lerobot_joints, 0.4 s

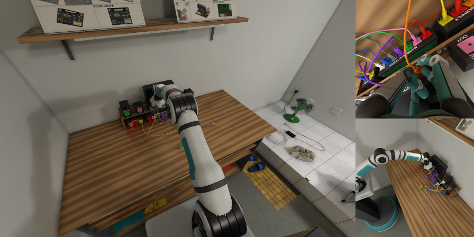R joints 4 55 60 4 37 -9, 870 -43 155, 46 1 -89, 89 3 46, 35, tips 0 28 100, 21 -7 146, 14 19 147, -14 19 147, -21 -6 147. Torso joints 683. Base. Camera 20 153 835, 67 -30 -68, -41 -91 0
{"j1.pos": 3.9, "j2.pos": 55.3, "j3.pos": 60.2, "j4.pos": 4.2, "j5.pos": 37.4, "j6.pos": -8.7, "grip.pos": 22, "thumb_x.pos": 0.0, "thumb_y.pos": 28.4, "thumb_z.pos": 100.0, "index_x.pos": 21.1, "index_y.pos": -6.6, "index_z.pos": 146.4, "middle_x.pos": 14.3, "middle_y.pos": 19.0, "middle_z.pos": 146.8, "ring_x.pos": -13.6, "ring_y.pos": 19.5, "ring_z.pos": 146.6, "little_x.pos": -20.7, "little_y.pos": -6.2, "little_z.pos": 146.5, "t1.pos": 683.0, "forward.pos": 0.0, "left.pos": 0.0, "turn_left.pos": 0.0}

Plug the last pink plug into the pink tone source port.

{"j1.pos": 4.0, "j2.pos": 51.4, "j3.pos": 63.4, "j4.pos": 4.2, "j5.pos": 38.1, "j6.pos": -8.7, "grip.pos": 22, "thumb_x.pos": 0.0, "thumb_y.pos": 27.9, "thumb_z.pos": 99.6, "index_x.pos": 21.5, "index_y.pos": -6.9, "index_z.pos": 146.4, "middle_x.pos": 14.2, "middle_y.pos": 20.0, "middle_z.pos": 146.9, "ring_x.pos": -13.6, "ring_y.pos": 19.8, "ring_z.pos": 146.6, "little_x.pos": -21.4, "little_y.pos": -6.8, "little_z.pos": 146.6, "t1.pos": 683.0, "forward.pos": 0.0, "left.pos": 0.0, "turn_left.pos": 0.0}
